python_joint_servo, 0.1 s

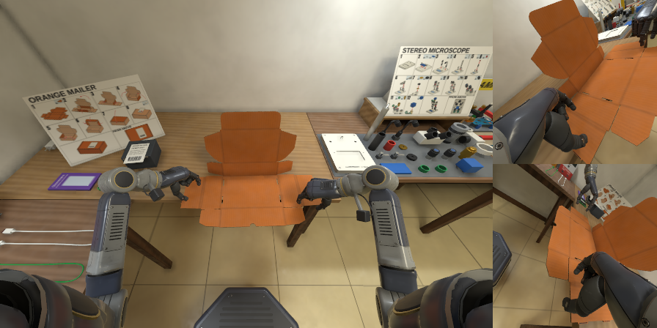R joints 66 29 -55 98 66 -96 -65, 426 -226 791, 6 7 -100, 32 94 9, 34, tips 15 13 124, 15 81 125, 6 43 74, -10 40 66, -21 39 60. L joints 63 25 -53 103 57 -82 -27, 468 197 821, 2 -27 -96, -82 54 -17, 34, tips 15 -12 125, 15 -81 125, 6 -43 74, -10 -40 66, -22 -39 59. Torso joints 502. Base. Head 0 48. Camera 111 0 1361, 67 0 -74, 0 -100 0
right.servo_j([1.159, 0.513, -0.967, 1.704, 1.153, -1.678, -1.142])
right.gripper.move(0.034)
right.move_thumb(0.015, 0.013, 0.124)
right.move_index(0.015, 0.081, 0.125)
right.move_middle(0.006, 0.043, 0.074)
right.move_ring(-0.010, 0.040, 0.066)
right.move_little(-0.021, 0.039, 0.060)
left.servo_j([1.104, 0.440, -0.920, 1.799, 0.994, -1.439, -0.465])
left.gripper.move(0.034)
left.move_thumb(0.015, -0.012, 0.125)
left.move_index(0.015, -0.081, 0.125)
left.move_middle(0.006, -0.043, 0.074)
left.move_ring(-0.010, -0.040, 0.066)
left.move_little(-0.022, -0.039, 0.059)
torso.move(0.502)
base.move(0.000, 0.000, 0.000)
head.move(-0.001, 0.838)

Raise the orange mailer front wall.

right.servo_j([1.061, 0.575, -0.946, 1.687, 1.203, -1.648, -1.124])
right.gripper.move(0.035)
right.move_middle(0.006, 0.044, 0.075)
left.servo_j([1.132, 0.414, -0.907, 1.795, 1.093, -1.441, -0.611])
left.move_thumb(0.015, -0.013, 0.125)
left.move_middle(0.006, -0.043, 0.075)
left.move_little(-0.021, -0.039, 0.059)
head.move(0.001, 0.839)
